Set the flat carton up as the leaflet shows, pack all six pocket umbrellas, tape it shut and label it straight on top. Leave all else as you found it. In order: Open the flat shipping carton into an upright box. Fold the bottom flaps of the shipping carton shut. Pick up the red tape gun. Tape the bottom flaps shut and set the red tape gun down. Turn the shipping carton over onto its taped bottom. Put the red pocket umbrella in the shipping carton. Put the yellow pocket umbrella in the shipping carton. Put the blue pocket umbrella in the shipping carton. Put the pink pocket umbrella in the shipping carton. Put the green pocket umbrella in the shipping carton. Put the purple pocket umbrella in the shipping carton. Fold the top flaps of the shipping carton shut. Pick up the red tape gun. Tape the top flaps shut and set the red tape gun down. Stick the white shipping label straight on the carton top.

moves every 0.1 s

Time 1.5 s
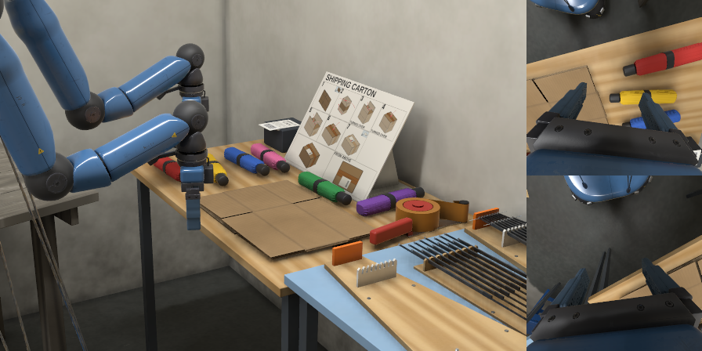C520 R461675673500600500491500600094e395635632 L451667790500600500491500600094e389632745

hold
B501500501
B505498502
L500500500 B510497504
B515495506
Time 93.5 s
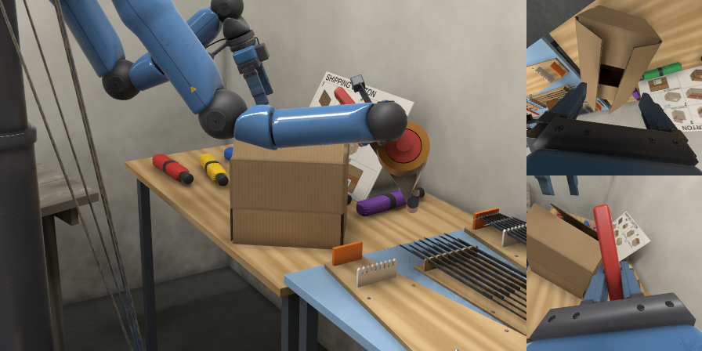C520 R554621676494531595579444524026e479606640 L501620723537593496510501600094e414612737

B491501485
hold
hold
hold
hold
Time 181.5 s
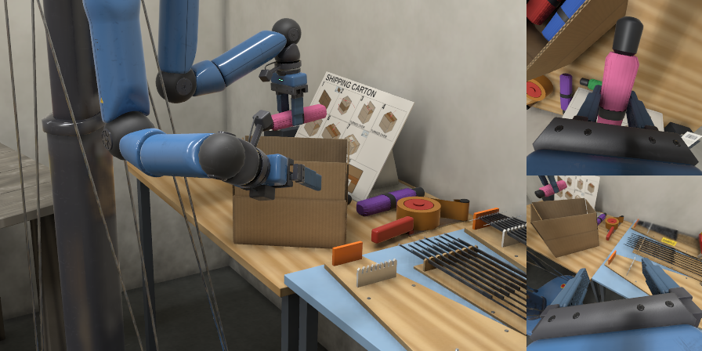C520 R514630606552548571585475454094e436612628 L517648770506600498440505580045e447612734

hold
hold
hold
L503493494501503497500
R500499500 L506487486503508494500
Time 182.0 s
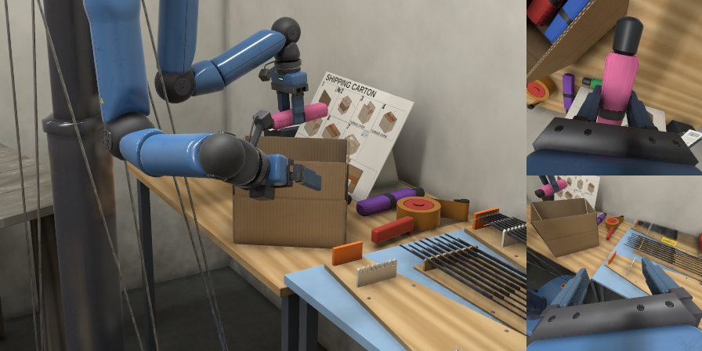C520 R514630606552548571585475454094e436612628 L518646769509600499443506582045e447612734

L509480473504514493500
L510475461503519492500
L506477451501522494500
L501483445500523497500
L496492442498522499500
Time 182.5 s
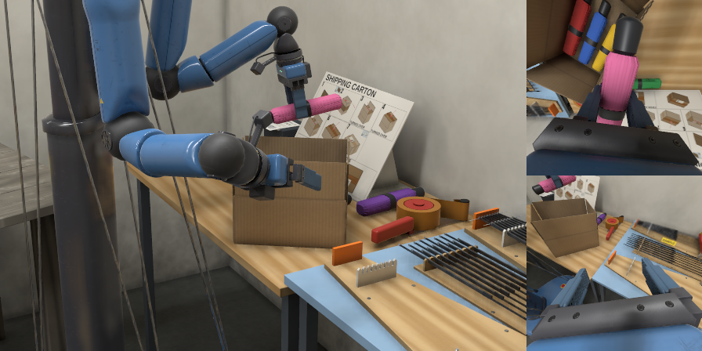C520 R514630606552548571585475454094e436612628 L522636747518598498474506596045e439611736

L492499440497521500500
L491504442497520501500
L491506448497518502500
L493505461497513502500
L495503474498508502500
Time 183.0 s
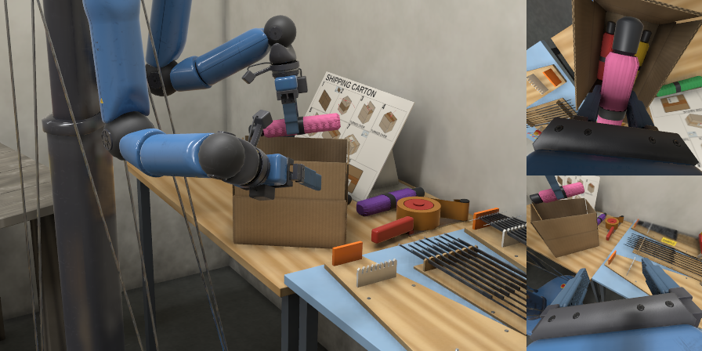C520 R514630606552548571585475454094e436612628 L517638718514598489508510599045e438611745

L497501487499504501500
L499500497
hold
hold
L500506499500500501500
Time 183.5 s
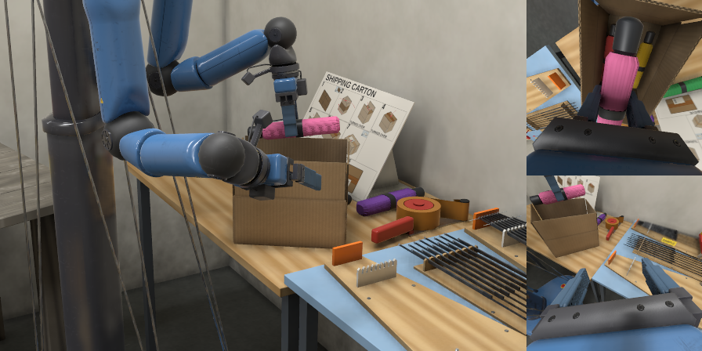C520 R514629606552548571585475454094e436612628 L517639715512598487511511599045e439611745

L500515498500501503500
L500528497500501506500
L499538496499501508500
L499542495499502507500
L500543495499501505500
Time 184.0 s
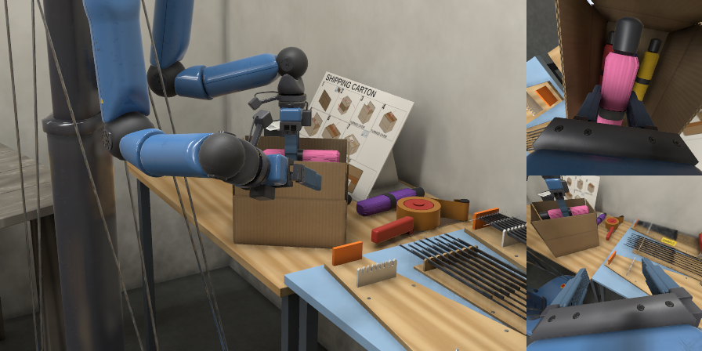C520 R514630606552548571585475454094e436612628 L517656713501599487512513598045e441611744

L499542494
L498540494499500501500
L498537495
L499534495499500499500
L500528496499500499500
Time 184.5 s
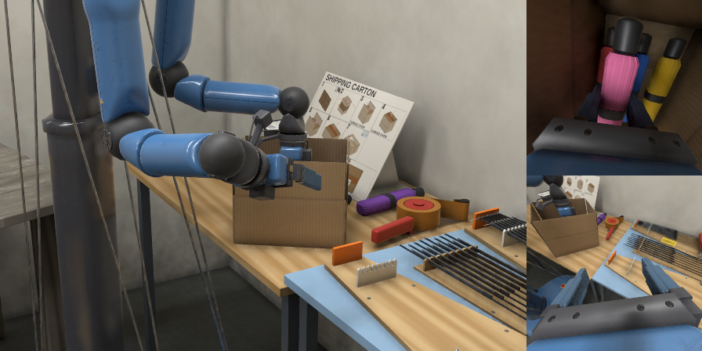C520 R514630606552548571585475454094e436612628 L516680710498599485512515598045e442611745

L500522497
L500516497
L499512498
L499508499
L500506499500500500510
